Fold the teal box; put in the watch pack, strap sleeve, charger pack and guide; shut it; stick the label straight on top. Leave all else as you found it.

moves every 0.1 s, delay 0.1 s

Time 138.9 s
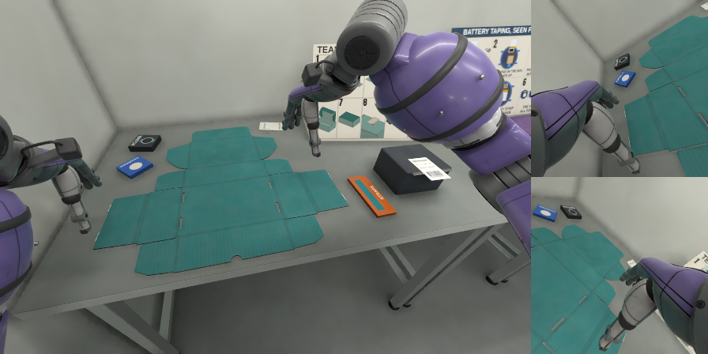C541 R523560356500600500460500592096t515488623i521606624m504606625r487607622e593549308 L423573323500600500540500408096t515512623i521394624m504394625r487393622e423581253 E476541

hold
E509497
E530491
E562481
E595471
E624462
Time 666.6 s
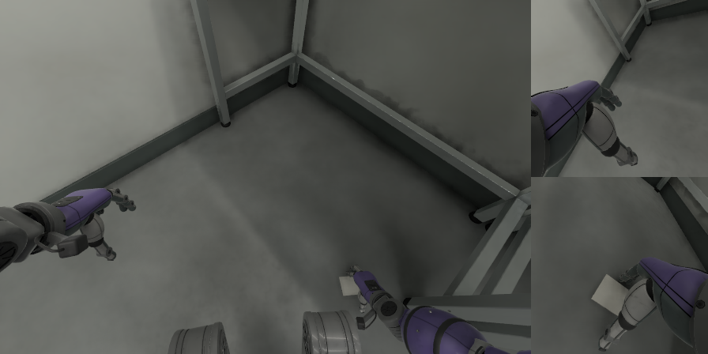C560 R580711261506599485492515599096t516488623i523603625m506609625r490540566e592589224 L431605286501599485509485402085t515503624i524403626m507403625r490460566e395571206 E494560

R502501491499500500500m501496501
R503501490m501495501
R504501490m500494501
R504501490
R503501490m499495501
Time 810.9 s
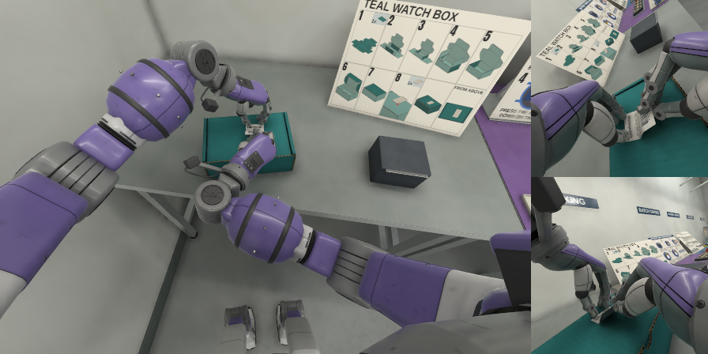C560 R498608347499547588586456525000t512541624i521549625m504550625r488548622e543600265 L496611362499600509405502469018t515470625i523437625m506437625r490460566e432570292 E494560

Rt502490500i501515500m500512500r500509500 Lt500501499
Rt503482500i501520498m500519500r500513500
Rt504473500i500522499m500520500r500516500
Rt503475498i499514499r500517500 Lt500499500
Rt503482498i499506501
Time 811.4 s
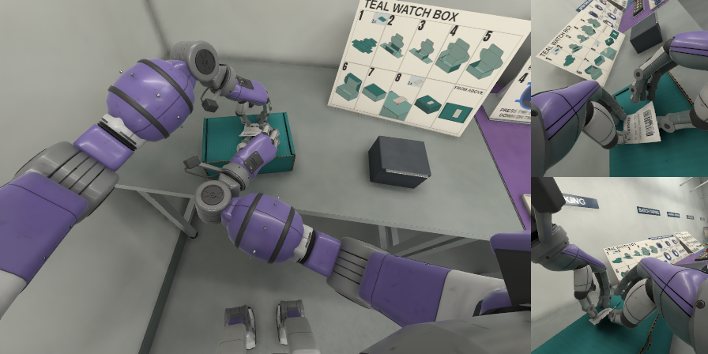C560 R498608347499547588586456525040t516517624i521572625m504571625r488566621e543600265 L496611362499600509405502469019t515471624i523437625m506437625r490460566e432570292 E494560

Rt501490498m500501500
R500499501t501496500
Rt500502500
Rt500505501 L500501500
R500499500t499507500
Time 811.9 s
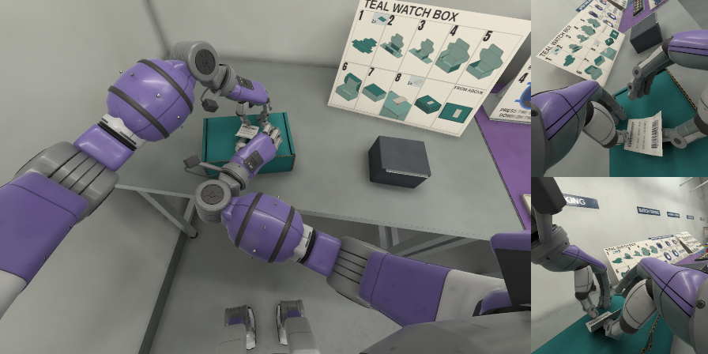C560 R498607347499547588586456525048t517510622i521573625m504572625r488573621e543600265 L496611362499600509405502469018t515469624i523437625m506437625r490460566e432570292 E494560

Rt499507501
R501499500t498507501
Rt497508501 Lt500501501
R501500499t497508500
Rt496509500
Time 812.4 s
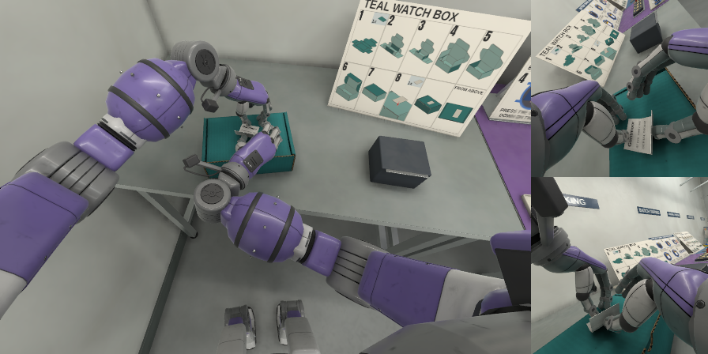C560 R498607347499547588586456525043t517514624i521573625m504572625r488573621e543600265 L496611362499600509405502469017t515469624i523437625m506437625r490460566e432570292 E494560

Rt496509500
Rt496509500
hold
hold
hold
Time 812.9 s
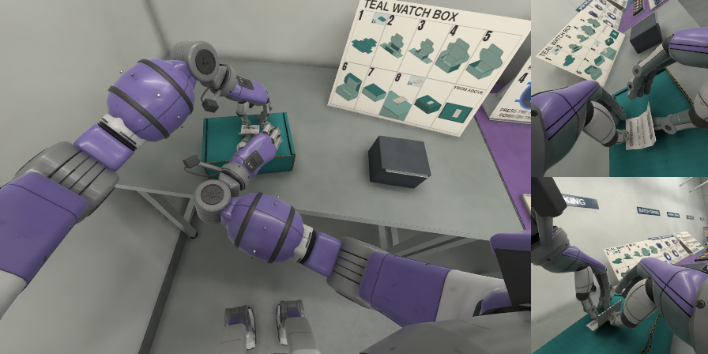C560 R498607347499547588586456525034t513523624i521573625m504572625r488573621e543600265 L496611362499600509405502469017t515469625i523437625m506437625r490460566e432570292 E494560

Rt500499500
R502499500t501498500 L501501501t500502500
R503499500
R504499500t501498500 L502501501
R504499500 L502501501
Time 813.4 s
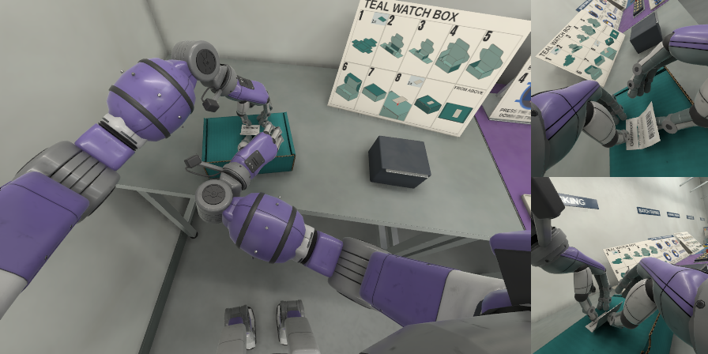C560 R499607347499547588586456525037t514521625i521573625m504572625r488573621e544601265 L497611362499600509405502469018t515470624i523437625m506437625r490460566e432570293 E494560

R504499500t500499499 L503501501t499500500
R504499500 L503501501
R504499500t500502499 L503501501
R504499500t500503500 L503501501500499500500t499498499
R503499500 L503501501
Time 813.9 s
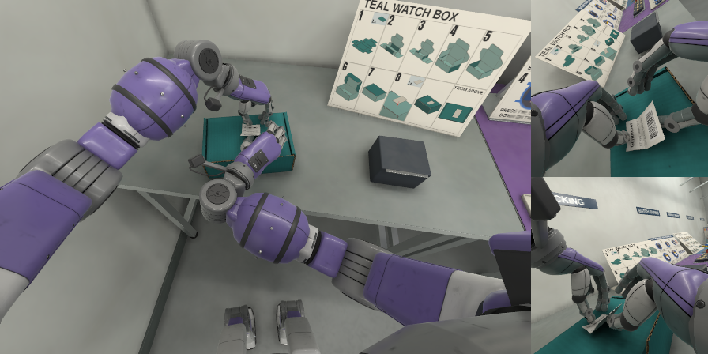C560 R501606347499547588586456525039t515518624i521573625m504572625r488573621e545601264 L498611362499600509405502469020t515472625i523437625m506437625r490460566e433570293 E494560

R503499500 L502501501500500500500t500498500
R502500500
hold
hold
L500502500t501499500
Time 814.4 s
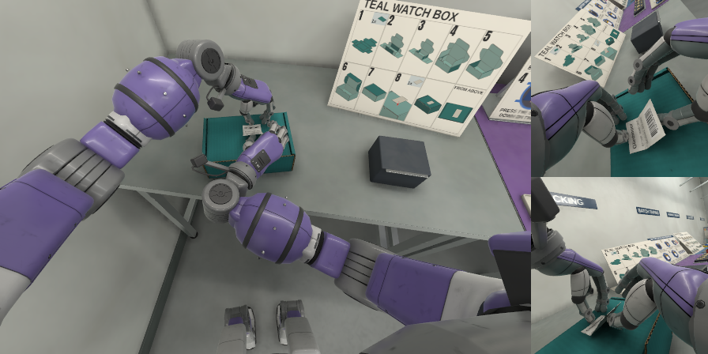C560 R502606347499547588586456525038t515520624i521573625m504572625r488573621e546601264 L499611363499600509405502468018t514470624i523437625m506437625r490460566e434570293 E494560

hold
L501504499
Rt501500500 L501505499
hold
hold
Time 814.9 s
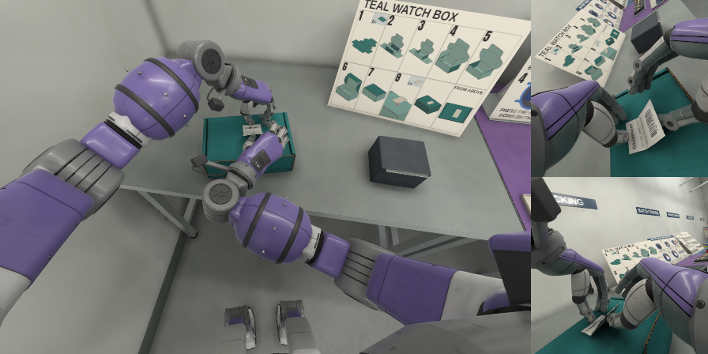C560 R502606347499547588586455525038t515520624i521573625m504572625r488573621e546601264 L499611363499600509405502468018t514470624i523437625m506437625r490460566e434570293 E494560

Lt502499500
Rt500499500
hold
Lt503499500
hold
hold
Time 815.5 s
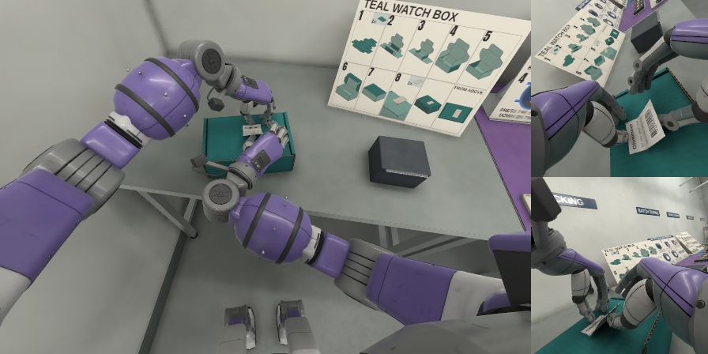C560 R502606347499547588586456525038t515520624i521573625m504572625r488573621e546601264 L499611363498600509405501468018t514470624i523437625m506437625r490460566e434570293 E494560

L500502500
L500500500
L500498500t503499500
Rt501498500 L499496499t503499500
Rt501498500 L497496497500500501500t500500499
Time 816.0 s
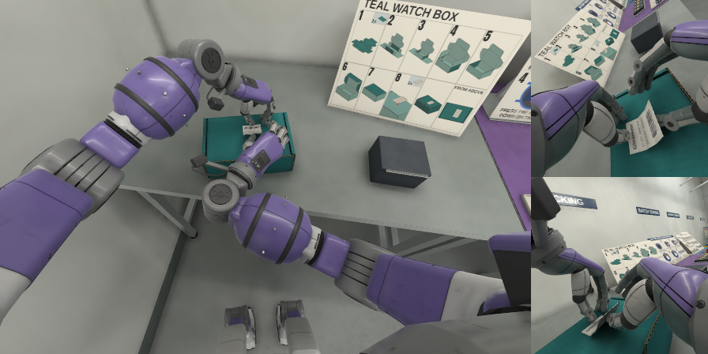C560 R502606347499547588586456525038t515519624i521573625m504572625r488573621e546601264 L499610362499600509405501469017t517469624i523437625m506437625r490460566e434570293 E494560

Rt501498501 L495498495500500502500t499501500
Rt500499501 L495500494500500502500t498501500
L495500494500500502500
Rt499501500 L495500493500500502500
L495500494499500502500
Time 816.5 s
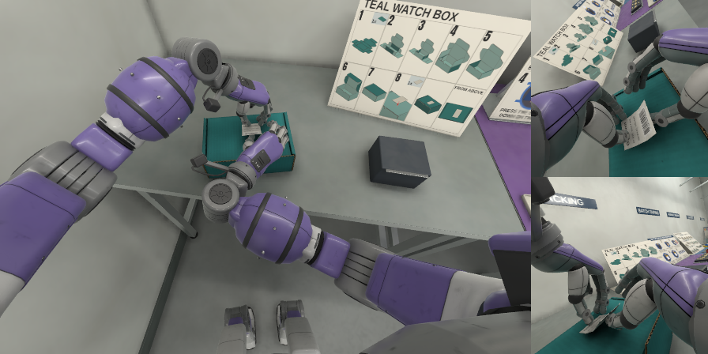C560 R502606347499547588586456525040t515518625i521573625m504572625r488573621e546601264 L496609359495599509405498468018t515470624i523437625m506437625r490460566e431570292 E494560

L497500496
Rt500501499 L499499499
hold
hold
Rt500501500
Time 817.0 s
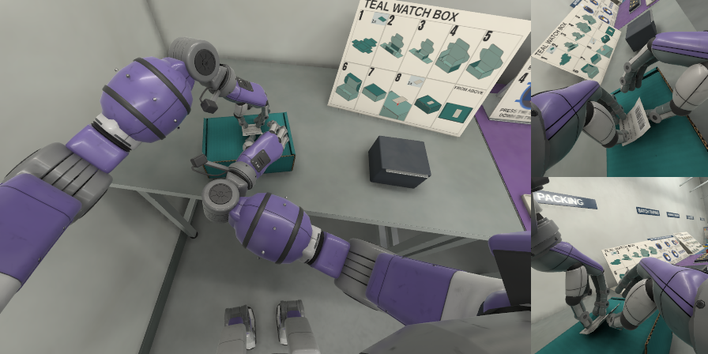C560 R502606347499547588586456525038t515519624i521573625m504572625r488573621e546601264 L495609358494599508405497468018t515470624i523437625m506437625r490460566e430570292 E494560

hold
L500502500
L500503500501500501500
L500503500
Rt500499500 L500503500
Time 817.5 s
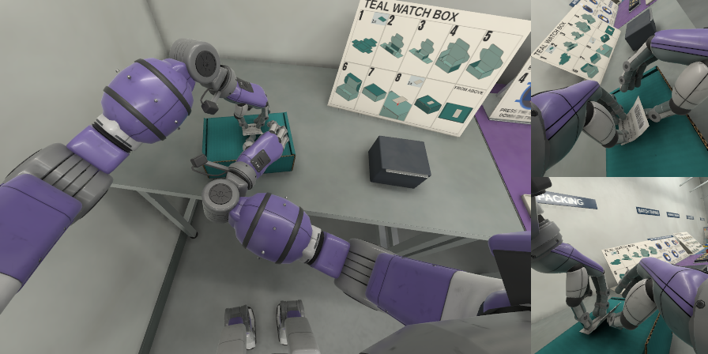C560 R502606347499547588586456525038t515520624i521573625m504572625r488573621e546601264 L495610358493599509405496468018t515470624i523437625m506437625r490460566e430570291 E494560

L500504500500499500500
L500504500
L500504500
L500505500
L499505500
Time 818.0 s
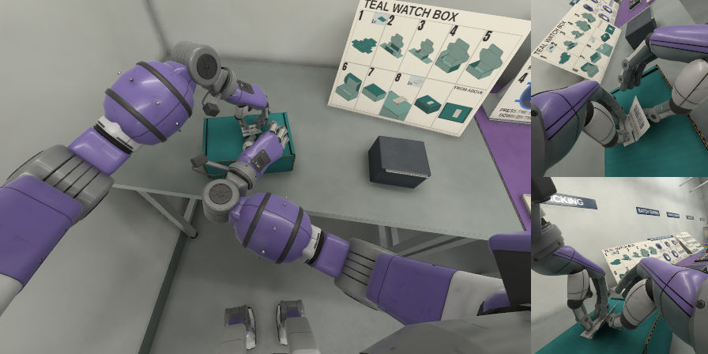C560 R502606347499547588586455525038t515519624i521573625m504572625r488573621e546601264 L495611359493599509405497468017t515470624i523438625m506437625r490460566e430571291 E494560

Li501498501
Li501497501
Rt500501500
Rt500502500 Li501496501
hold
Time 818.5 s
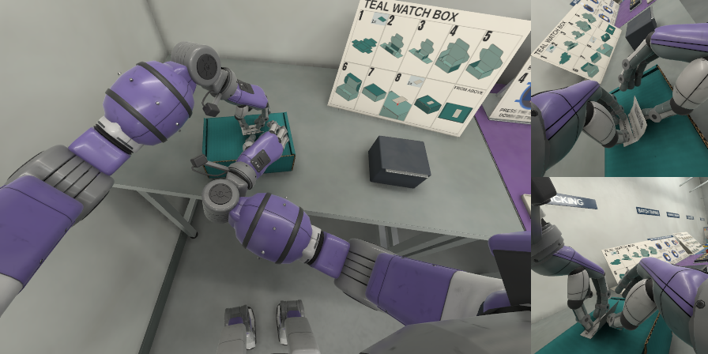C560 R502606347499547588586456525038t515519624i521573625m504572625r488573621e546601264 L495611359494599509405497468017t515470624i524438625m506437625r490460566e430571291 E494560

hold
R500500501 L499504500
R500500502 L499503500i500496501
R500499503 Li500495502
R499499503 L500502500
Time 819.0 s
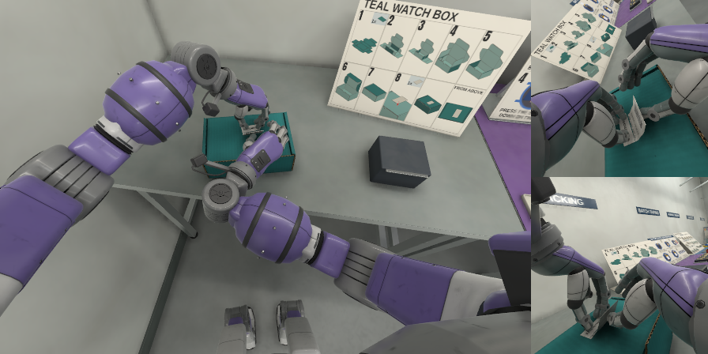C560 R502606347499547588586456525037t515521624i521573625m504572625r488573621e546601264 L495611359494599509405497468017t515470624i524438625m506437625r490460566e430571291 E494560

hold
hold
hold
L500502500i500495501
L500500500
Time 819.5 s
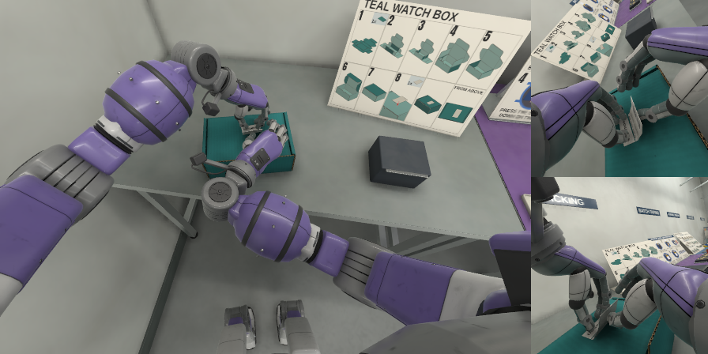C560 R501606348499547588586456525037t515521624i521573625m504572625r488573621e546601265 L495611359493599509405497468017t515470624i524438626m506437625r490460566e430571291 E494560

L500499500i501494501
L500498500
Li501498500
Li500503499
Li499504499
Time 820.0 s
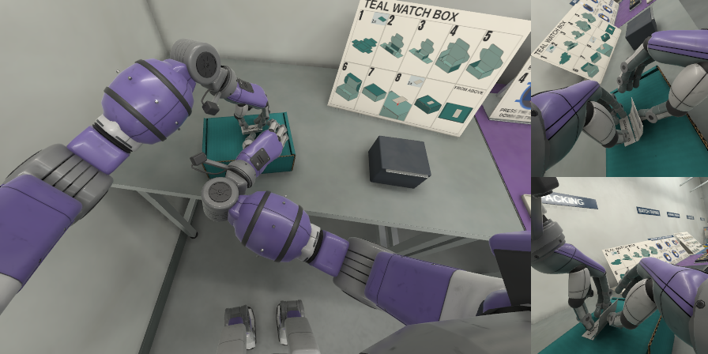C560 R501606348499547588586456525037t515521624i521573625m504572625r488573621e546601264 L495610358493599509405496468020t515470624i524432626m506437625r490460566e430570291 E494560

Li499504499
hold
hold
R501500499499498498500 L498500500
R502500499499495495500 L496499501
R502499500498494493500 L495498502
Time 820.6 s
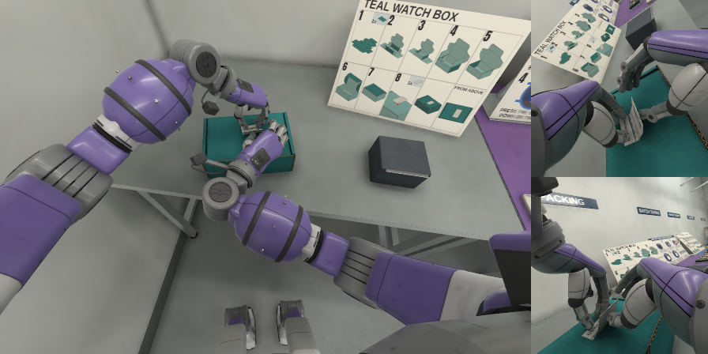C560 R502606348499548588585455526037t515521624i521573625m504572625r488573621e547601264 L494610358493599509405496468018t515470624i523436625m506437625r490460566e430570291 E494560

R500499501498493493500 L495498502
R499499501498493493500 L494498502
R499499501499493493500 L494498502
R500498501499493493500 L494499502
R500499502498493493500 L493500500500501500500
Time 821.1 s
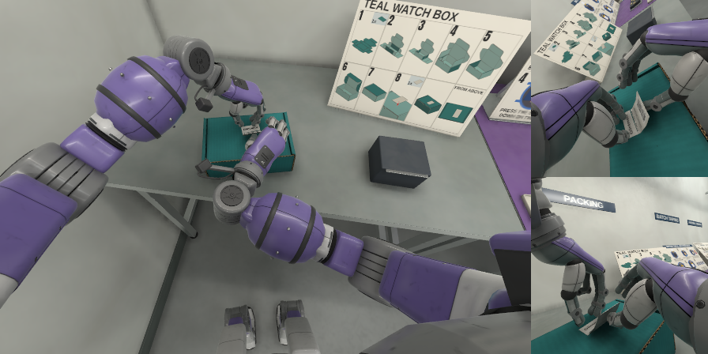C560 R502605348494551586574444538037t515521624i521573625m504572625r488573621e555600265 L491609360493599509405496468018t515470624i523437625m506437625r490460566e428569291 E494560

R500499502498493493500 L492501499
R499499501498493493500 L492501499500501499500
R499499501498493493500e513496506 L492500499500502499500
R498499501498492492500 L492500499
R498499501498492492500 L493501499499501500500
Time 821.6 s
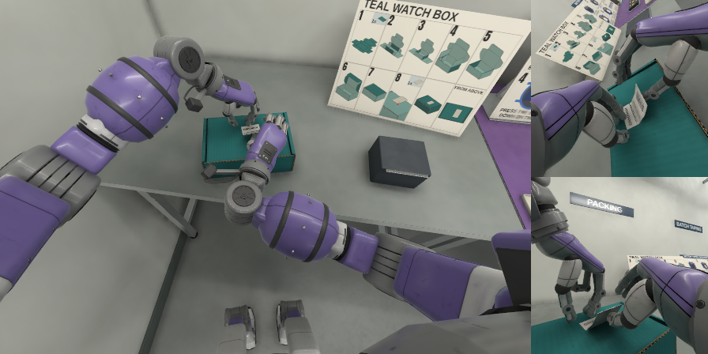C560 R501605349490556583560437550037t515521624i521573625m504572625r488573621e561599268 L487609359494599509405497470018t515470624i523437625m506437625r490460566e425569290 E494560

R498500501498492492500 L493501499499501499500
R499499502498492492500 L492500500
R498499502498492492500 L491500500500501499500
R498499502498492492500 L491501499
R498499501498493492500 L492501498500501500500
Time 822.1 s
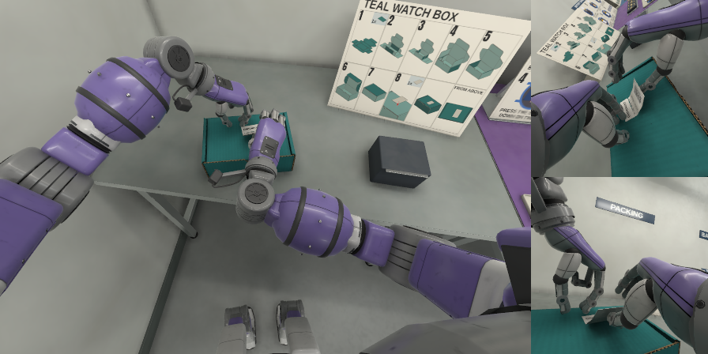C560 R500605349487561578541431560037t515521624i521573625m504572625r488573621e567597270 L483609359496600509404498472018t515470624i523437625m506437625r490460566e423569289 E494560

R498499501498492492500 L493500499500502500500
R498499501498492492500 L493500500
R498499502498492492500 L493501500
R497499502498492492500e510492510 L494501499
R498500501498492492500 L495500499
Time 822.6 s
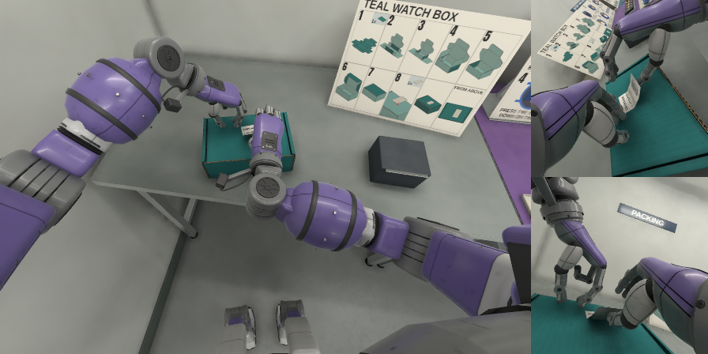C560 R499604350485566574521429567037t515521624i521573625m504572625r488573621e573593274 L479610359496600509404498473018t515470624i523437625m506437625r490460566e421569288 E494560

R498500501498492492500 L495501500
R498500501498493492500 L495501500
R497499501498493493500 L495501499
R497499500498492492500 L494501498
R497500500498492492500 L494502499
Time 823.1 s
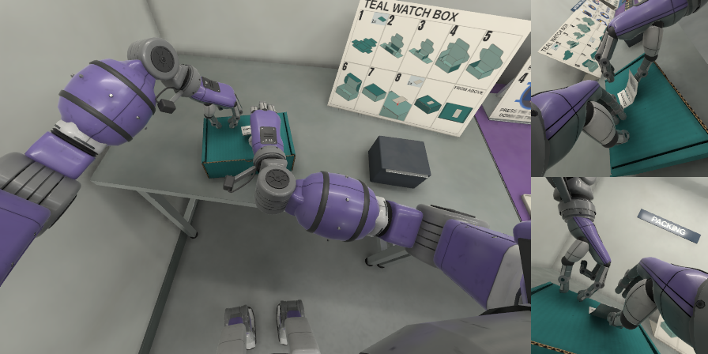C560 R498604350485571569501430572037t515521624i521573625m504572625r488573621e577590277 L476610358496600509404498473018t515470624i523437625m506437625r490460566e419569287 E494560

R498500501498492492500 L497502500
R498500501498493493500 L499502500
R499499501499495496500
R500500500
hold
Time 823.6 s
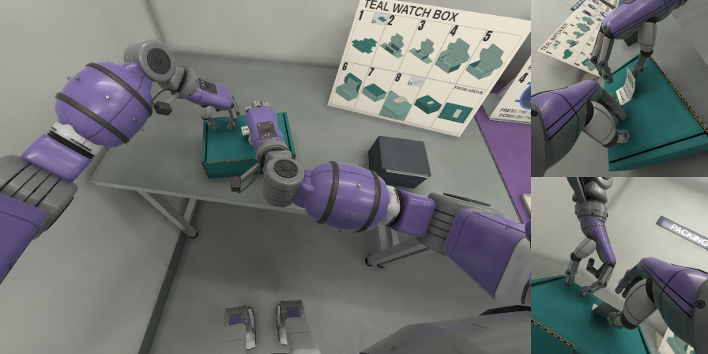C560 R496604350486574566485433573037t515521624i521573625m504572625r488573621e580587280 L475611358496600509404498473018t515470624i523437625m506437625r490460566e419569286 E494560

hold
R500501499 L500501500499500499500
R500502499 L500502500
R500503498 L500502500
R500503498 L500502500
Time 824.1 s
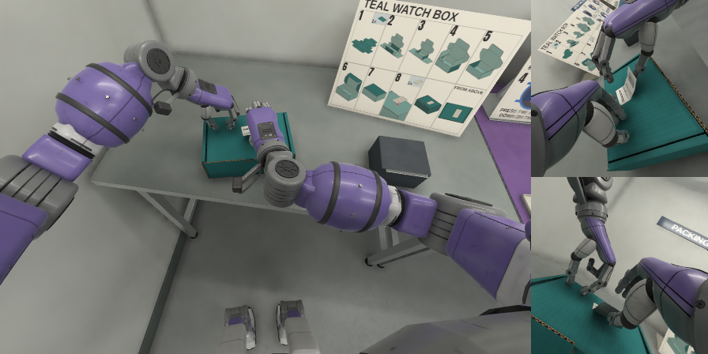C560 R497605350486574566485433573037t515521624i521573625m504572625r488573621e580587279 L475611358497600508404499473018t515470624i523437625m506437625r490460566e419570286 E494560

R500503498
R500503498 L500502500
hold
R500501500
L499502500i501499501
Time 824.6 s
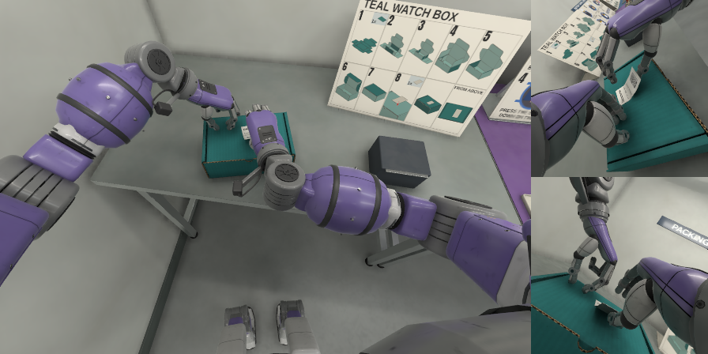C560 R497606349486574565485433573037t515521624i521573625m504572625r488573621e580587279 L475611358497600508404499473018t515470624i523437625m506437625r490460566e419570286 E494560

hold
Rt508506501i500497501
Rt508508501
Rt507507500i500497500
Rt506504500i500495500
